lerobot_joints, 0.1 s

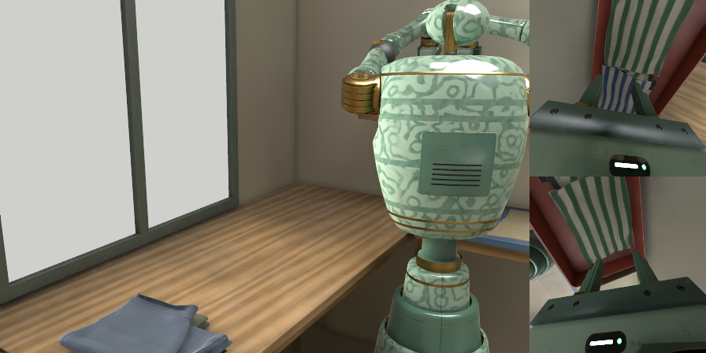R joints 125 24 -95 81 136 -120 30, 558 -148 526, 31 -13 -94, 86 -39 33, 52. L joints 112 -8 -71 36 118 -117 -31, 616 -31 526, 31 -13 -94, -86 39 -33, 51. Torso joints 356. Base. Camera -1582 272 685, 96 14 -25, 15 -99 -1
{"right_j1.pos": 124.8, "right_j2.pos": 24.2, "right_j3.pos": -95.2, "right_j4.pos": 80.5, "right_j5.pos": 136.2, "right_j6.pos": -119.6, "right_j7.pos": 29.6, "right_grip.pos": 47, "left_j1.pos": 112.5, "left_j2.pos": -8.2, "left_j3.pos": -70.5, "left_j4.pos": 36.4, "left_j5.pos": 117.6, "left_j6.pos": -116.9, "left_j7.pos": -30.5, "left_grip.pos": 47, "t1.pos": 356.4, "forward.pos": 0.0, "left.pos": 0.0, "turn_left.pos": 0.0}

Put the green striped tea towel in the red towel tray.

{"right_j1.pos": 128.1, "right_j2.pos": 23.6, "right_j3.pos": -95.9, "right_j4.pos": 79.9, "right_j5.pos": 143.5, "right_j6.pos": -122.2, "right_j7.pos": 31.5, "right_grip.pos": 50, "left_j1.pos": 114.8, "left_j2.pos": -7.7, "left_j3.pos": -69.6, "left_j4.pos": 36.8, "left_j5.pos": 124.6, "left_j6.pos": -125.0, "left_j7.pos": -25.3, "left_grip.pos": 50, "t1.pos": 356.4, "forward.pos": 0.0, "left.pos": 0.0, "turn_left.pos": 0.0}
